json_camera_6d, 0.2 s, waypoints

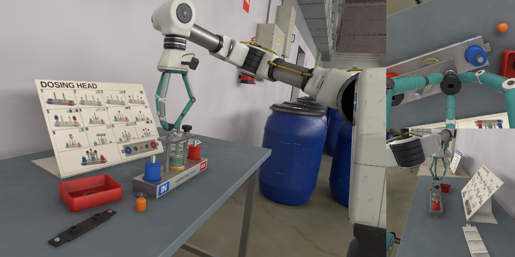R -68 -11 726, -9 98 19, -97 -4 -24, 26, tips 0 -19 199, 16 10 199, -18 10 199. Base. Camera 308, 9 -98 -19
{"arm": {"position": [-0.068, -0.011, 0.726], "rotation": [0.228, 0.208, -0.951, -0.969, -0.044, -0.242], "gripper": 0.026, "thumb": [0.000, -0.019, 0.199], "index": [0.016, 0.010, 0.199], "middle": [-0.018, 0.010, 0.199]}, "base": [0.000, 0.000, 0.000]}

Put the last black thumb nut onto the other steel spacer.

{"arm": {"position": [-0.067, -0.006, 0.725], "rotation": [0.224, 0.208, -0.952, -0.970, -0.045, -0.238], "gripper": 0.012, "thumb": [0.000, -0.010, 0.197], "index": [0.004, 0.002, 0.195], "middle": [-0.005, 0.004, 0.195]}, "base": [0.000, -0.001, 0.000]}
